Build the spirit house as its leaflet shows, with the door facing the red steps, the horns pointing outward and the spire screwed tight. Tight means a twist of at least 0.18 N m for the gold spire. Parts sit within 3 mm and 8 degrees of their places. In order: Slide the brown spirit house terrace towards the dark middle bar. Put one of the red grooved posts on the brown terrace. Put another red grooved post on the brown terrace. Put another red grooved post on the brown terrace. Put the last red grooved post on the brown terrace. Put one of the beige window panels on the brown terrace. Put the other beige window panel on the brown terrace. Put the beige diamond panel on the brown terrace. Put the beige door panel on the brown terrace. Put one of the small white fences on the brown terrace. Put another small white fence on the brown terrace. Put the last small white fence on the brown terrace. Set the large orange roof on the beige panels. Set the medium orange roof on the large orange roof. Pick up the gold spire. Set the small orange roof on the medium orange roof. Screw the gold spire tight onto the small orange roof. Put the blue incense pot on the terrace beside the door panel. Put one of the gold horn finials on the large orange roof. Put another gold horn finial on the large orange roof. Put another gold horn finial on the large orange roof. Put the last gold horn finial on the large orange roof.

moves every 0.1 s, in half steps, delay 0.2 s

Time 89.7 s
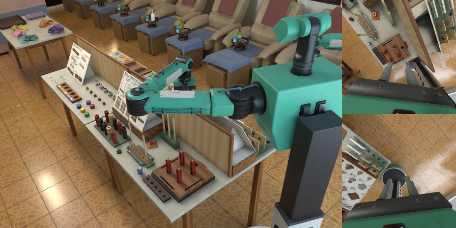C534 R680716634500600499600500494038e760653587 L505717591501600499600499494038e455664512

L573530521500488500500
L592538528500486500500
L600542528500484500500e521502603
L602542529502484501500e528504607
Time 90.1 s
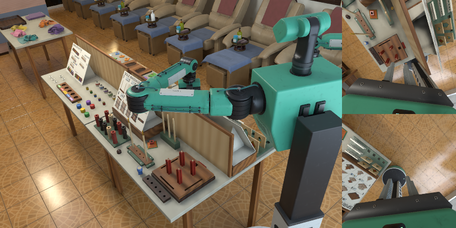C534 R680716634500600499600500494038e760653587 L516722594501600499600499501026e457664526

L601542526502482501500e538510609
L601542526500482500500e545518611
L600540528501484498500e552520609
L600542528502484499500
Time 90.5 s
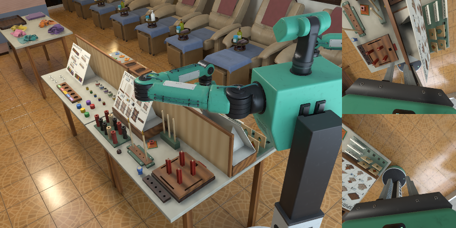C534 R680717634500600499600500494038e760653587 L537731601500600499599500514026e464666549

L598546528502484501500
L598546528500484500500
L594552527501484498500e573534583
L590558526502484499500
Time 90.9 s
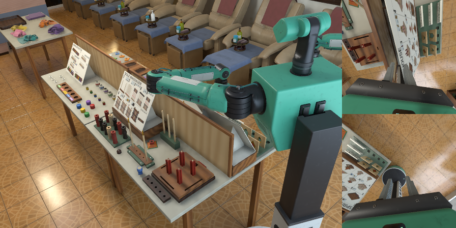C534 R680717634500600499600500494038e760653587 L559741608500600500597500526026e478672570

L585564524502486499500
L581570523500486500500
L577574522500486500500
L577576522502486499500e578554541
